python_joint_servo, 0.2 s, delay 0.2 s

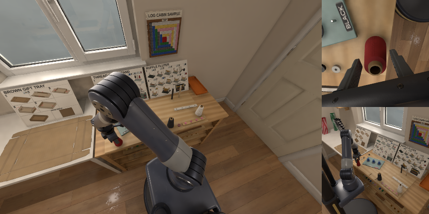R joints -46 47 90 0 42 116, 375 332 847, 1 1 -100, -94 -35 -1, 56. Torso joints 513. Base. Camera 13 132 1533, 60 -19 -78, -31 -95 0
arm.servo_j([-0.810, 0.823, 1.567, 0.001, 0.741, 2.024])
arm.gripper.move(0.056)
torso.move(0.513)
base.move(0.000, 0.000, 0.000)

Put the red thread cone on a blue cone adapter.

arm.servo_j([-0.809, 0.822, 1.569, 0.003, 0.739, 2.022])
arm.gripper.move(0.031)
